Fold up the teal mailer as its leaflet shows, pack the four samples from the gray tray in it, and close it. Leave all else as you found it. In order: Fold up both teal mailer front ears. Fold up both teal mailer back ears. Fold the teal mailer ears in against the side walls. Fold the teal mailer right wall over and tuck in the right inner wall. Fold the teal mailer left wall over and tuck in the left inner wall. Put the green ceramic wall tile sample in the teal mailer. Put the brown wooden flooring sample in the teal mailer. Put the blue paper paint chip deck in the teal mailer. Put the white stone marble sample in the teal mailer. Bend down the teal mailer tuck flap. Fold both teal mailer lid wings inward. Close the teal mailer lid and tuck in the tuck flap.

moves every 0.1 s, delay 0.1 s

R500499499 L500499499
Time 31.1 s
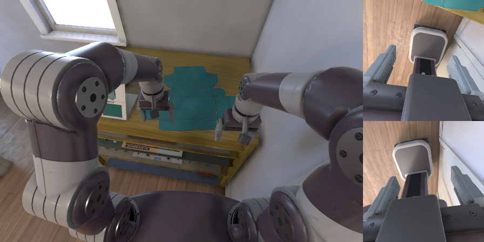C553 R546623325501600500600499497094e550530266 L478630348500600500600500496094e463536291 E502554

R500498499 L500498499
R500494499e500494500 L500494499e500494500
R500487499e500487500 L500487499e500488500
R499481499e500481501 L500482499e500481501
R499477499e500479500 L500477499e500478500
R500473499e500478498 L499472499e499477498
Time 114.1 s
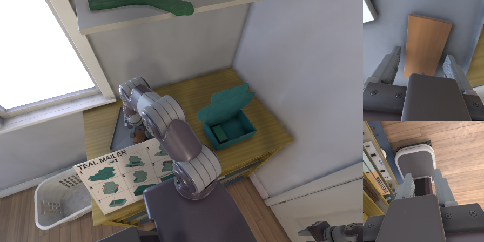C555 R620693247494600497538499407038e605569237 L442718372500600500598500479079e465600345 E568556

L500505499
L500501499
hold
hold
L500499499500500500484
hold
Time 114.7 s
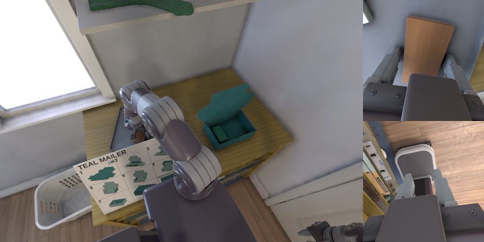C555 R620693247494600497538499407038e605569238 L442720372500600500598500479079e464602345 E568556

hold
hold
L500499499500500500485
hold
hold
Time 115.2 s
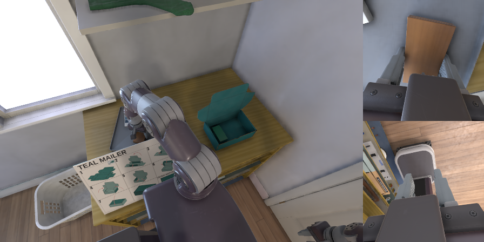C555 R620693247494600497538499407038e605569238 L442720372500600500598500479061e464602345 E568556

hold
L500495499
L500488499
L500482499
L500479499
L501484499
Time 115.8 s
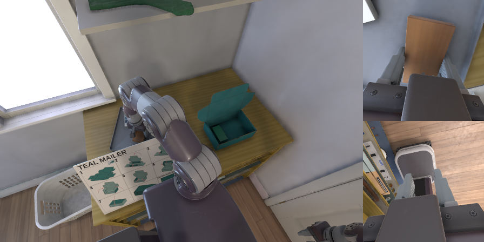C555 R620693247494600497538499407038e605569237 L442715372500600500598500479061e465598345 E568556

hold
hold
L500499499
L500498499
hold
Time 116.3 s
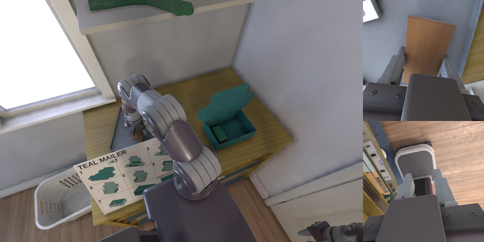C555 R620693247494600497538499407038e605569237 L442712372500600500598500479061e465595344 E568556

hold
hold
L501488499
L505478500500498500500
L519475504500495500500
L536479507500491500500
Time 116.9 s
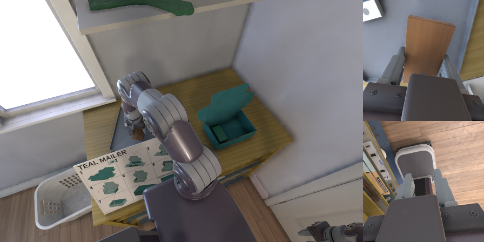C555 R620692247494600497538499407038e606569237 L443708372500600500598500480061e466591344 E568556

L548484509500488500500
L552488510500486499500
L554489510500486499500
L553489508500487499500
L551490502500488499500
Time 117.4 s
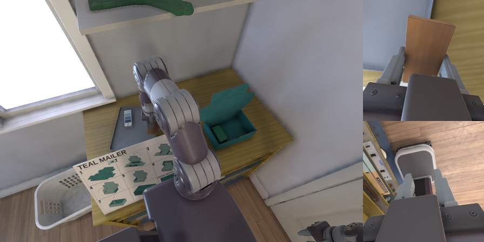C555 R620693247494600497538499407038e605569237 L465700378499600500600501501061e481581348 E568556

L549492496500488499500
L547493489500488499500
L544493482500489499500
L542494475500491499500
L539496468500492499500
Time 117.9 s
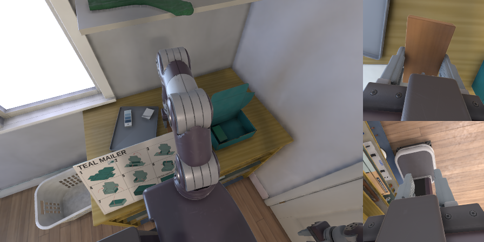C555 R620693247494600497538499407038e605569237 L490696375499600500598501522061e497574349 E568556

L537497463500492499500
L536497462500493499500
L537497466500495499500
Re501500500 L538498474500496499500e530497488
L541498485500496500500e533499489
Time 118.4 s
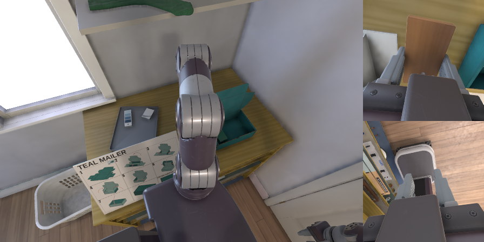C555 R620693248494600497538499407038e605569238 L510695359500600500594500534061e510568345 E568556

L544498496500497500500e535500493
L547498507e535501498
L549499515500499499500e534504501
L550499520
L551498522
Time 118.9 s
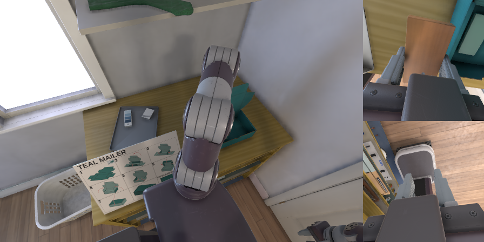C555 R620692248494600497538499407038e605569238 L532694359499600500592501538061e528569342 E568556

L551498523
L551498523
L552498524
L552498524
L550498523
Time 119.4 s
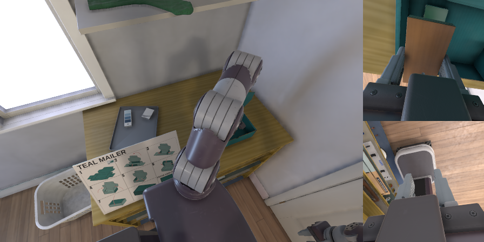C555 R620692247494600497538499407038e605568238 L561694373499600500592501539061e545576343 E568556

L549499523
L541507519
L531517515
L517531510
L506541505
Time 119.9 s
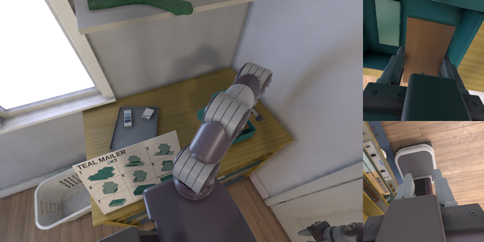C555 R620692247494600497538499407038e604568238 L581699384499600500592501539061e555590347 E568556

L500544502
L499539502
L499529501
L499519500
L499509499
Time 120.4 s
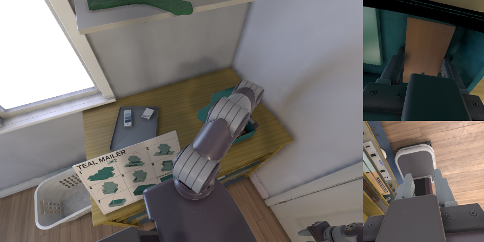C555 R620692247494600497538499407038e604568237 L582717385499600500592501539061e556605349 E568556

hold
hold
L499499499500500500510
L500499499500500500508
hold
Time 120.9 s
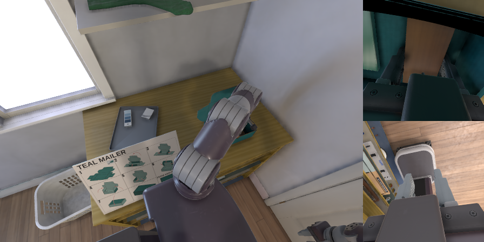C555 R620692247494600497538499407038e604568238 L582720385500600500592500538062e556607349 E568556

hold
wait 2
L499498499
L499496499
L499488499
L499476499
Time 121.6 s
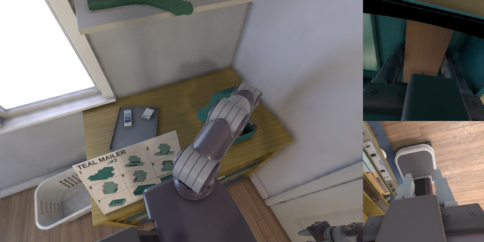C555 R620692247494600497538499407038e604568238 L582719385500600500592500538069e556606349 E568556

L500461499
L499452498
L495452496
L488457493
L474472487
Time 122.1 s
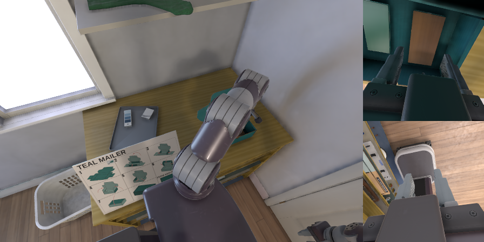C555 R620692247494600497538499407038e604568238 L581701385500600501592500538069e554590347 E568556

L462487481
L453496477
L450498475499500500497
L448500474
L449500475500500501500
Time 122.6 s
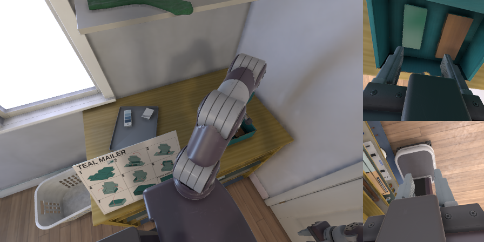C555 R620692247494600497538499407038e604568238 L562693375501600500592499538069e544576344 E568556

L448500474
L448500474
L449500475
L450500477499500501497
L451500482
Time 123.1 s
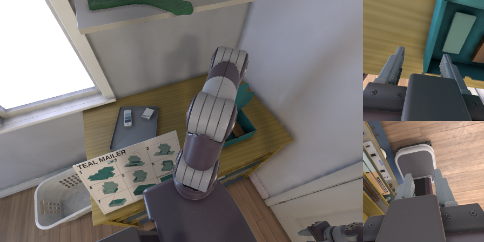C555 R620692248494600497538499407038e605568238 L534694361501600500592499538063e527568342 E568556

L454500489
L456501498500501501500
L457501507
L460501518500501500500
L463500527500501500500
